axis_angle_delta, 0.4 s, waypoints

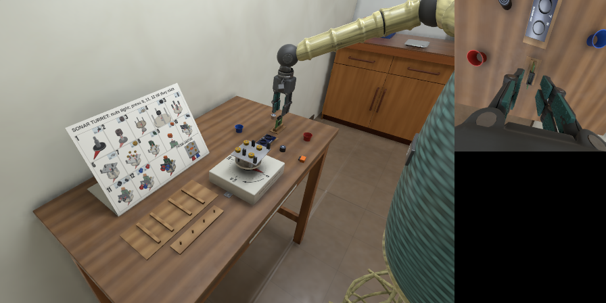R 663 -569 106, 0 0 -100, 100 -4 0, 34. Base. Camera 238 427 648, 47 -65 -59, -81 -58 0

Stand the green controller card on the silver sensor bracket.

position: 0.1 0.3 -3.1; rotation: 0.00 -0.34 0.94 0.4
base: 0.0 0.0 0.0
